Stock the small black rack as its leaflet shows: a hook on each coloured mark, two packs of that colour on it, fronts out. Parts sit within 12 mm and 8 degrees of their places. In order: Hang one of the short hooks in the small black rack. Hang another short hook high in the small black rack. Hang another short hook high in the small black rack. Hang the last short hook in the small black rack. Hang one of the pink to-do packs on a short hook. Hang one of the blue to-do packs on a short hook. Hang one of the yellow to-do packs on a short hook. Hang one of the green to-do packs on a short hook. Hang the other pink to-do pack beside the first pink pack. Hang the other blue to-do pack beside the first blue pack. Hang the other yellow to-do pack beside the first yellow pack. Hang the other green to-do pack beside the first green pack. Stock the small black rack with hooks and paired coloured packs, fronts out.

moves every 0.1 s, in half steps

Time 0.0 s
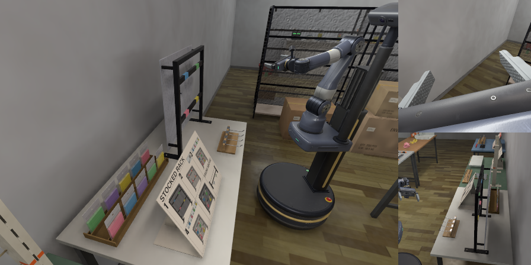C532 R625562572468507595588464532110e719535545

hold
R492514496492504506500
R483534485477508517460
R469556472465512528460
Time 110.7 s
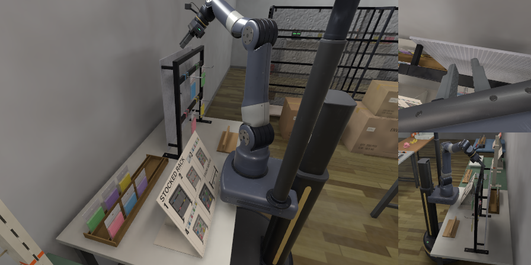C532 R482534503433575499482485597024e557514433

R413502393500474500500
R415514391498474501500
R419526393497472500500
R423538395497474497500
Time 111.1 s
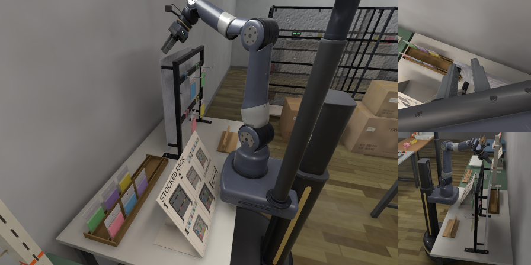C532 R464538480436575485463486592024e556513427

R428550395496474495500
R434560396496474495500
R439570402498476494500
R446578404498476491500
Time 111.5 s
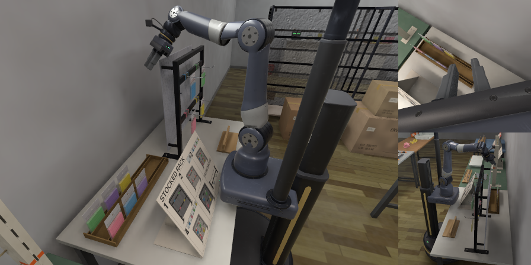C532 R450551457443578473446490584024e552513425

R452586404498476491500
R457590407498478491500
R463592408498478491500
R467594410499478490500
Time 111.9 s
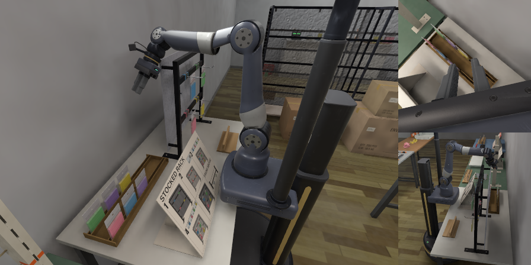C532 R441571436455581463432495573024e545515425

R473596410501476492500
R478596410499476493500
R483598407499478493500
R486598407502478493500
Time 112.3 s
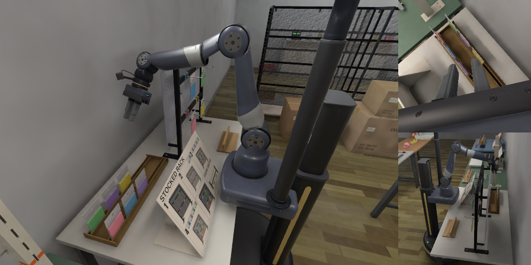C532 R436592416467584457420499560024e535517423

R489596407503478495500
R490594406502478496500
R492590404500478497500
R492592404502478499500
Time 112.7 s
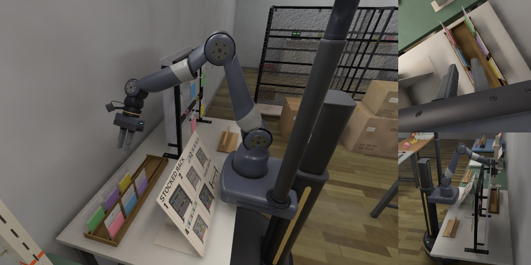C532 R434613395477585453411501546024e523522419

R493592406502478499500
R494590405502478499500
R494590407501480502500
R494588413501482502500
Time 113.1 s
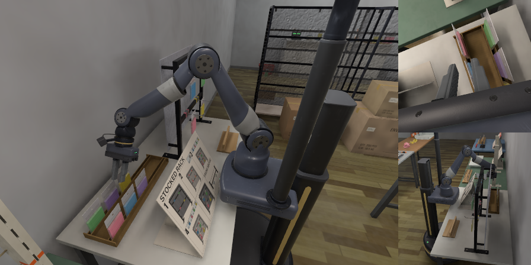C532 R432633375485586452405501531024e510531411

R497572432501486502500
R499552453501492502500
R500526476
R500508494500498500500
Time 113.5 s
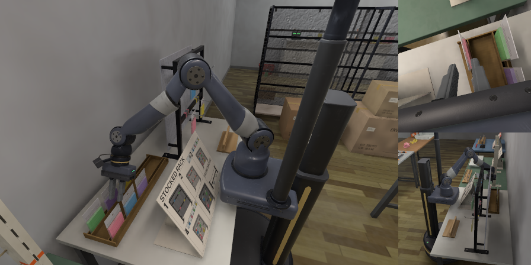C532 R431643366487587452403500526024e502538405

hold
hold
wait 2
R503496503
R504496505
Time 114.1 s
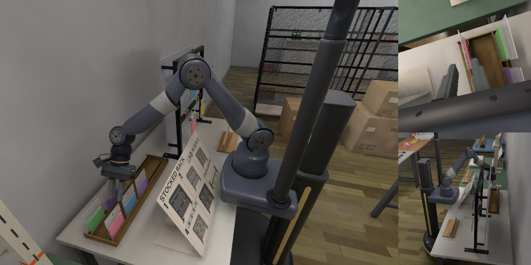C532 R431643366488587452403501526024e502538405

hold
hold
hold
R499524493498500501496
R497550487
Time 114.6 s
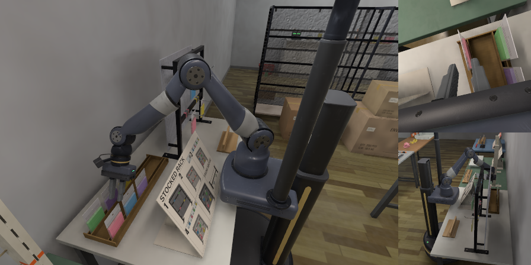C532 R431645366487587451403500525024e501539405

R495560485
R498548489501500502496
R500530494
R500512497
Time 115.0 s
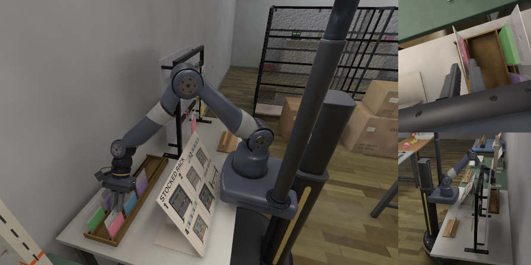C532 R431655363487587452403500525016e496545402

hold
hold
R504498502498500501496
hold
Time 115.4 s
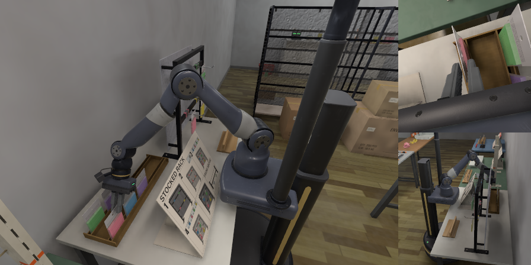C532 R430656363487586452403500525012e496545402

R501498502500500500497
R501498502
R501498502500500500497
hold
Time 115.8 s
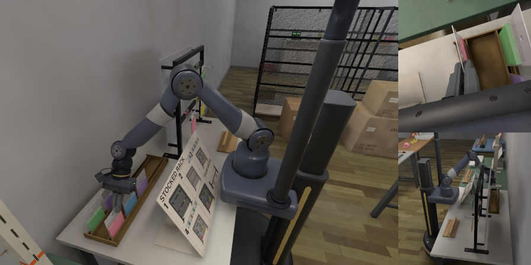C532 R430656363487587452403500525004e496545402

hold
R503498500500500500497
hold
hold
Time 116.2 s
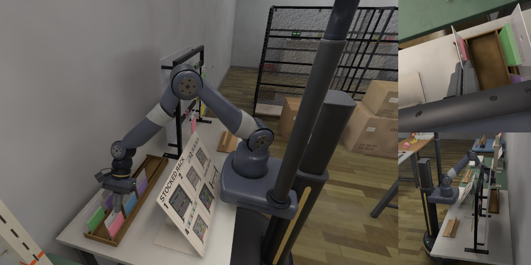C532 R430656363487587452403500525001e496545402

hold
R503472503
R501444502498500501500
R494424500497492505500
R490414501495480510500
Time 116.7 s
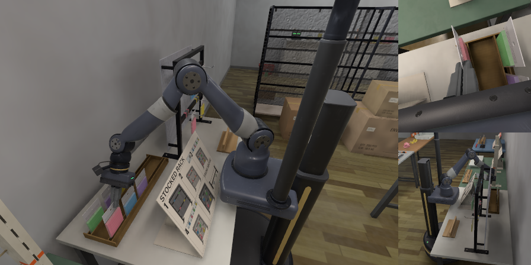C532 R430647362487586451403498523001e500541403

R489396512493462516500
R497388527493448519500
R512400551500440518500
R527422572507438515500
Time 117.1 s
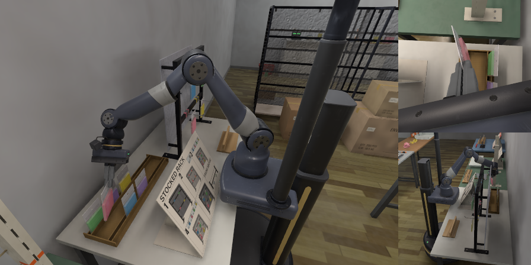C532 R429625368495583445402486488001e505535409

R542446588512438511500
R551466599516438507500
R557482606521438506500
R560492609524438503500
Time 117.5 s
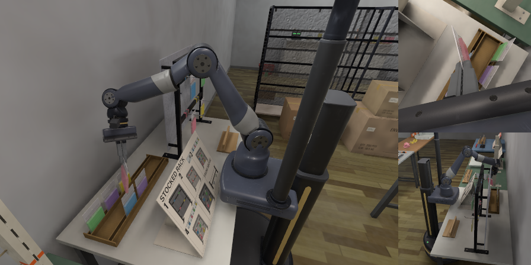C532 R439616389512589457419484444001e509531415

R562498612526438499500
R564500611527438495500
R564498608527438495500
R565498603526438493500
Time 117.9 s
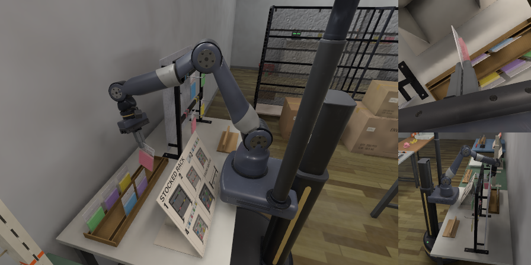C532 R452616413527595484453498412001e513528418

R565496600525440492500
R565496594522440489500
R568496592521438487500
R571496589518436484500
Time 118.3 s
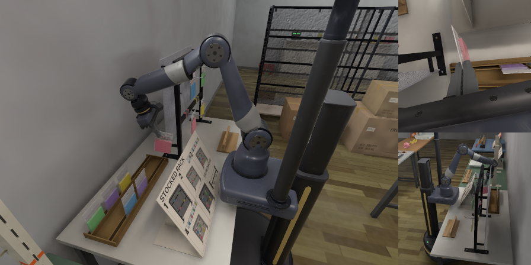C532 R464615431534593510491514401001e521524419

R579496585516438481500
R586498584516438478500
R596502584512440474500
R603506583509442471500
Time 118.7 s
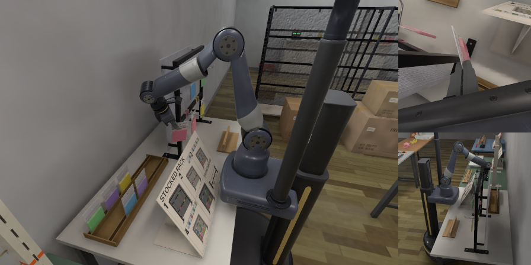C532 R483615452537585539543522412001e531519420

R609512581507444468500
R612514578505448466500
R612516578501452465500
R608518579501452465500
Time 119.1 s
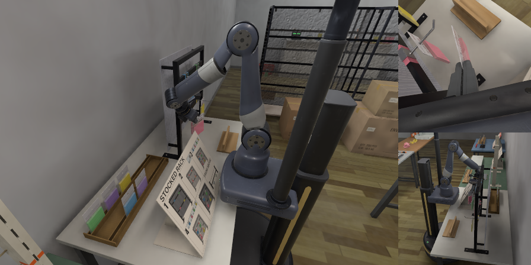C532 R503617467537575555573512433001e542515421

R593520586501450465500
R571518589501450465500
R541512581502456472500
R514508562501466480500
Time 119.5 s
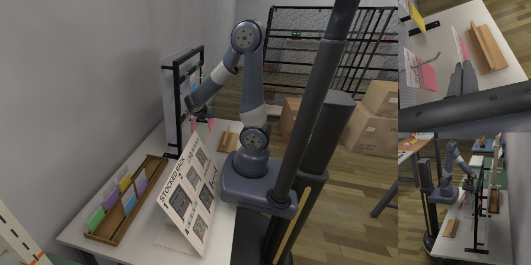C532 R521620486534565568592491463001e546515425

R500504534501480489500
R499504511500492497500
hold
hold
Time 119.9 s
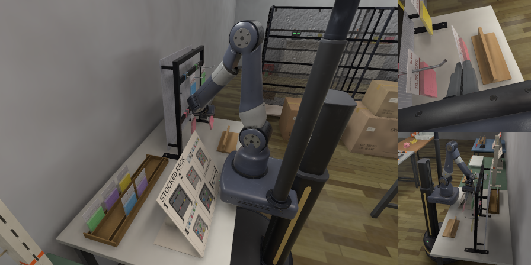C532 R521621492529563572596485474001e545515426

hold
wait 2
R499502498
hold
hold
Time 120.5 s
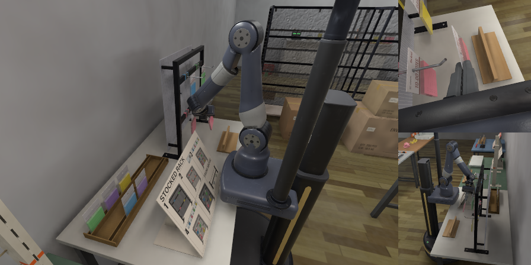C532 R521621492529563572596485474001e545515427

hold
R491502505497500487500
R481504511493500474500
R476508512495500473500
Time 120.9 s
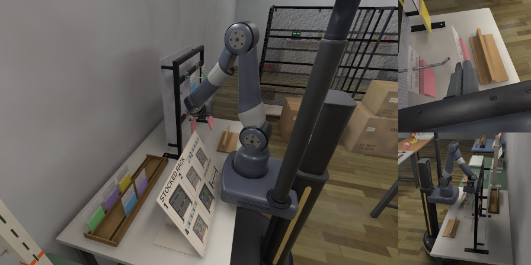C532 R519622493535561571594476475001e540517429

R479508510496500480500
R485510507
R487512506501500502500
R487514503502500506500
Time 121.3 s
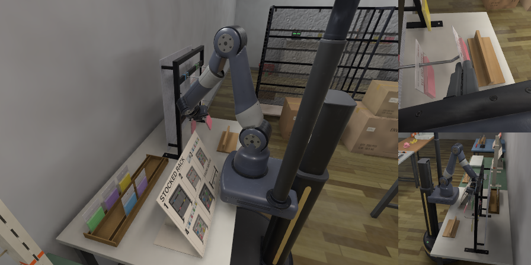C532 R515624495540559570591468475001e533520432

R487514503502498506500
R488512505501498507500
R488512505499500508500
R487508503493502516500
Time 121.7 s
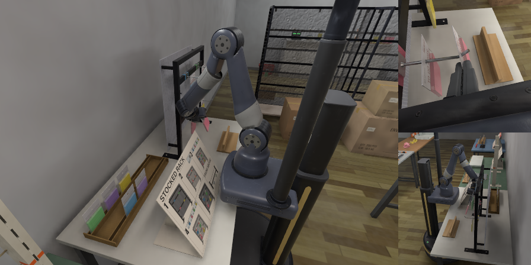C532 R512627495537560571593472475001e531521433

R486502502487504525500
R487496503485504529500
R486496502485504531500
R486496502484502530500
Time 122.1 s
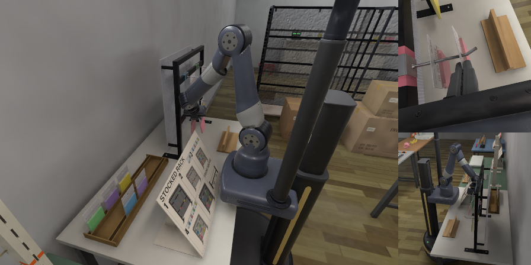C532 R509627496527572564596487475001e538518432

R484496503482502528500
R478498505481502530500
R475496505481500527500
R485496505490500516500
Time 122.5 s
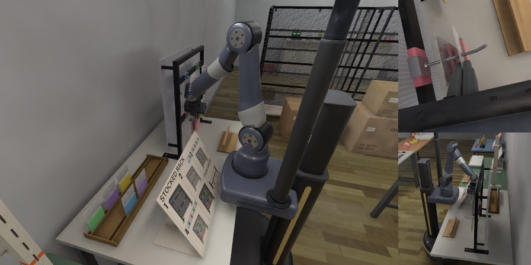C532 R505627497510585552596504474001e545516431

R496498501497500505500
hold
hold
R500500500500500500513
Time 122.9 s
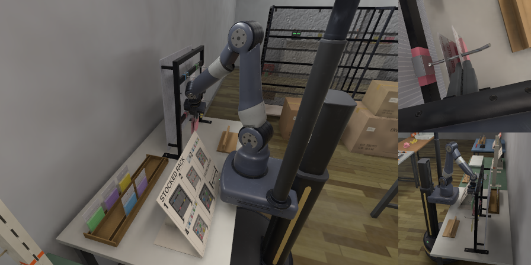C532 R503627497506587549596508474001e545516431

hold
hold
hold
hold
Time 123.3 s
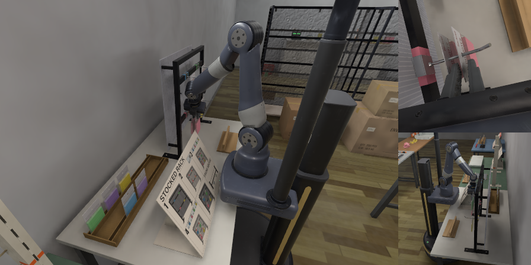C532 R503627497506587549596508474014e545516431

hold
hold
R501476489
R499452474
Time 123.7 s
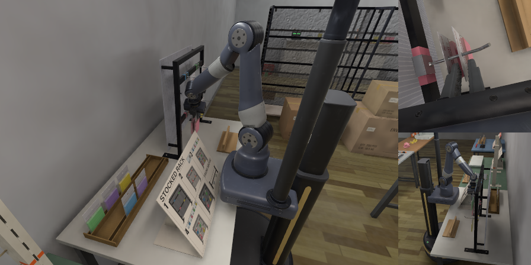C532 R503625496506587549596508474014e547515430

R507440462502496499500
R514440451500488494540
R514444422495478485540
R505456395490466477540
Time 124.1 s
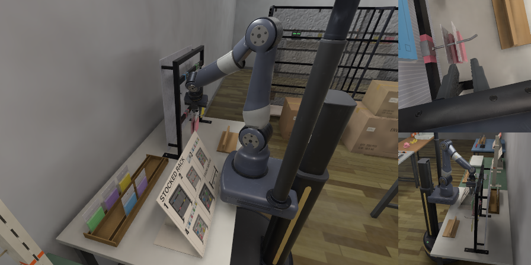C532 R505612484506587549598503483027e559512419

R480482385484458472540
R454504382477456470540
R432518387474458470540
R422526393472460471536
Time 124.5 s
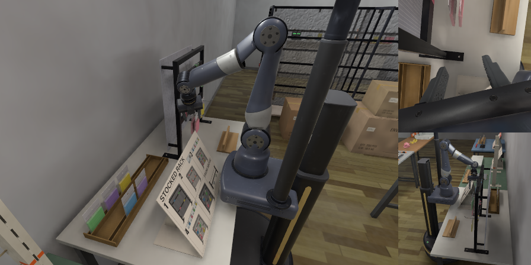C532 R499611462510591541598484511058e559512417

R414528397472462474500
R410530401473464475500
R409530404475464480500
R408532405473466481500
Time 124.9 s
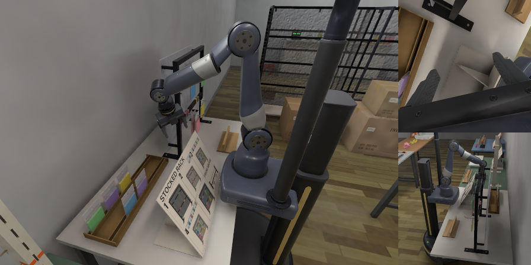C532 R479617438520594527584470545090e538516417

R409534407472466482500
R410540408471466485500
R412544407468466488500
R415548407468466488500
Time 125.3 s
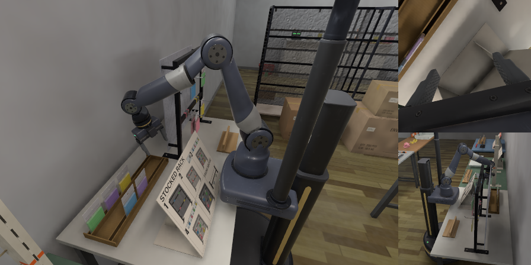C532 R460624417527596513565472570090e517526413

R419552406467464489500
R423556405468464491500
R428558407468466493500
R432558408469466495500
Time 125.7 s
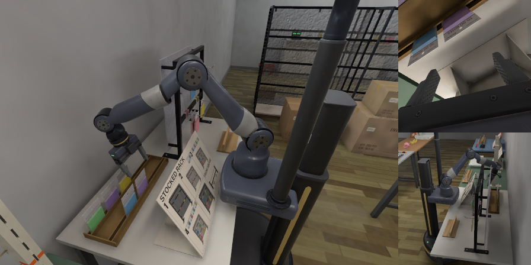C532 R443635396533594499542487590090e498542407

R440546425475470498500
R453532445480478501500
R474516472489488502500
hold
